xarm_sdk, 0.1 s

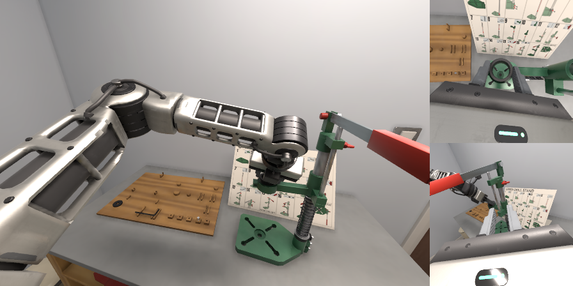R 411 -276 371, 60 80 -4, 80 -60 0, 25. L 525 28 271, 63 8 -77, -2 -99 -12, 47. Base. Head 22 20. Camera 126 36 510, 87 36 -34, 38 -92 0
right.set_servo_cartesian([411.4, -275.6, 370.9, 178.4, -87.8, 54.7])
right.set_gripper_position(190)
left.set_servo_cartesian([524.7, 27.8, 271.0, -171.4, -38.4, -6.2])
left.set_gripper_position(365)
base.move(0.0, 0.0, 0.0)
head.move(22.4, 20.1)

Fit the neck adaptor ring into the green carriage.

right.set_servo_cartesian([411.6, -275.6, 370.8, 178.4, -87.8, 54.7])
left.set_servo_cartesian([524.7, 27.8, 271.0, -171.5, -38.4, -6.2])
left.set_gripper_position(481)
